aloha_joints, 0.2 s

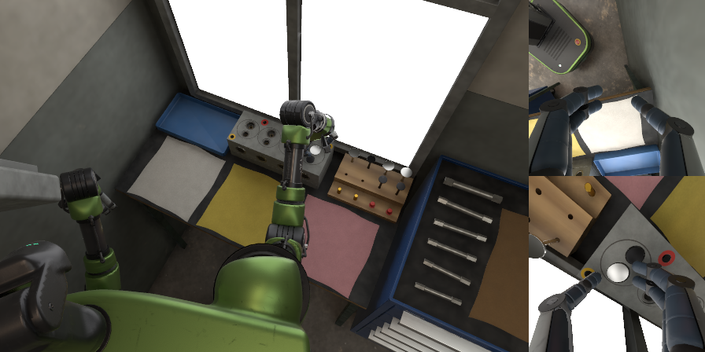R joints 12 25 94 -34 -97 -127, 605 -386 127, 1 3 -100, -26 97 2, 42, tips 0 -30 145, 12 29 147, -12 29 146. L joints 0 4 131 -25 -102 -153, 469 268 164, 0 0 -100, 76 64 0, 40, tips 0 29 146, 12 -28 147, -12 -28 147. Torso joints 598. Base. Camera -28 -263 1247, 44 4 -90, -6 -100 -7
[0.006, 0.074, 2.295, -0.433, -1.774, -2.667, 0.32, 0.000, 0.029, 0.146, 0.012, -0.028, 0.147, -0.012, -0.028, 0.147, 0.204, 0.444, 1.640, -0.588, -1.698, -2.220, 0.33, 0.000, -0.030, 0.145, 0.012, 0.029, 0.147, -0.012, 0.029, 0.146, 0.598, 0.000, 0.000, 0.000]

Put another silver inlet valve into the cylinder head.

[0.006, 0.074, 2.295, -0.433, -1.774, -2.667, 0.32, 0.000, 0.029, 0.146, 0.012, -0.028, 0.147, -0.012, -0.028, 0.147, 0.209, 0.452, 1.649, -0.587, -1.709, -2.233, 0.33, 0.000, -0.030, 0.145, 0.012, 0.030, 0.147, -0.012, 0.030, 0.146, 0.598, 0.000, 0.000, 0.000]
